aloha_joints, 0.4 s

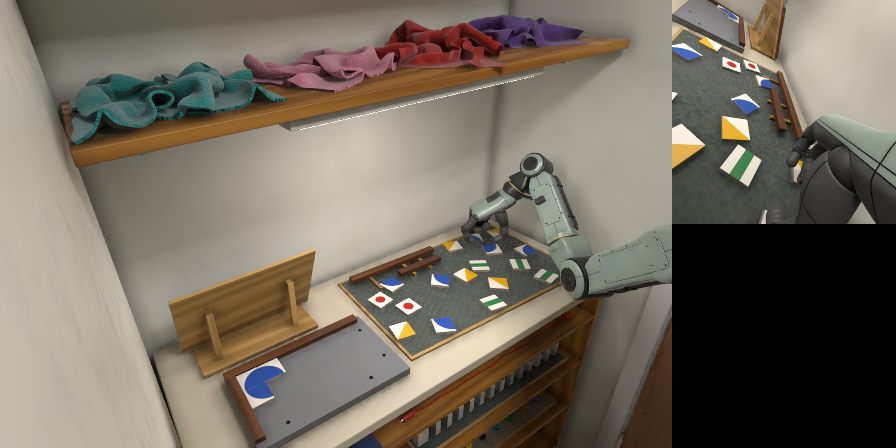R joints 22 37 88 41 -112 -60, 662 -97 64, 1 2 -100, 51 86 2, 34, tips 20 19 135, 21 93 136, 8 52 89, -14 49 79. Torso joints 531. Camera -152 783 769, 79 -38 -48, -46 -89 -6
[0.385, 0.649, 1.536, 0.721, -1.961, -1.054, 0.30, 0.020, 0.019, 0.135, 0.021, 0.093, 0.136, 0.008, 0.052, 0.089, -0.014, 0.049, 0.079, 0.531]

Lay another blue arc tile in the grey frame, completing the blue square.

[0.447, 0.707, 1.354, 0.706, -1.946, -1.257, 0.30, 0.020, 0.020, 0.134, 0.021, 0.094, 0.136, 0.008, 0.052, 0.089, -0.014, 0.049, 0.079, 0.531]
